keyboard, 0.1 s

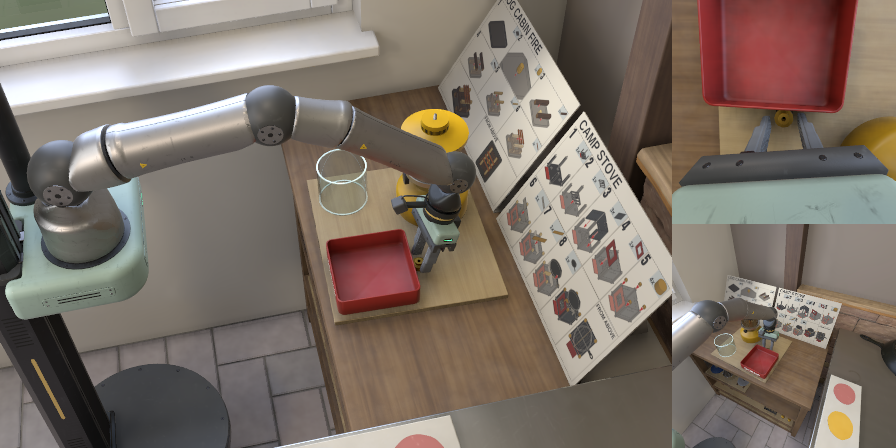R 104 1374 1148, -25 97 -8, -30 0 95, 38. Base. Camera 2209, -4 74 67, 100 5 0

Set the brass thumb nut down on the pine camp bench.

> a1 f2
